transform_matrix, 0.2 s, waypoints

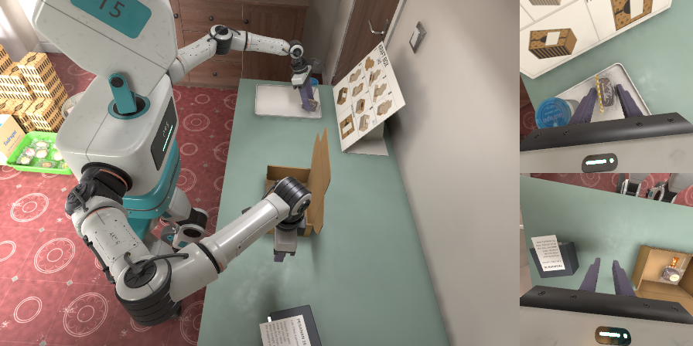R 482 -240 163, 0 0 -100, -3 100 0, 30. L 603 541 32, 39 -13 -91, -31 -95 0, 50. Base. Camera 418 -590 927, -1 62 -78, 100 8 5
right matrix: -1.000 -0.030 0.003 0.482 -0.030 1.000 -0.003 -0.240 -0.003 -0.003 -1.000 0.163; gripper: 0.030
left matrix: 0.869 -0.310 0.386 0.603 -0.284 -0.951 -0.126 0.541 0.405 0.000 -0.914 0.032; gripper: 0.050
base: 0.000 0.000 0.000

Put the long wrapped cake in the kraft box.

right matrix: -1.000 -0.030 0.003 0.482 -0.030 1.000 -0.003 -0.241 -0.003 -0.003 -1.000 0.163
left matrix: 0.870 -0.308 0.385 0.603 -0.282 -0.951 -0.124 0.541 0.404 0.000 -0.915 0.032; gripper: 0.044
